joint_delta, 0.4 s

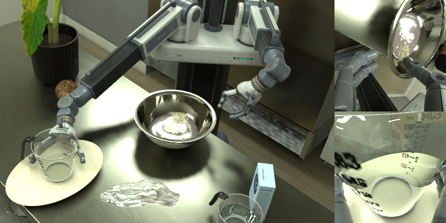R joints 43 72 245 97 -42 -17, 756 -602 62, 99 -1 -16, -1 -100 0, 126, tips 0 -85 139, 12 84 141, -12 84 141. L joints -4 96 114 35 -97 89, 559 -7 157, -9 -57 -82, -14 -81 57, 42, tips 0 30 145, 12 -29 147, -12 -29 147. Torso joints 696. Camera 1806 -327 1144, -78 6 -63, 2 100 7

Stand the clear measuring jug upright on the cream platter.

R529498467490473501500t500500500i500500500m500500500 L500500500500500500501t500500500i500500500m500500500
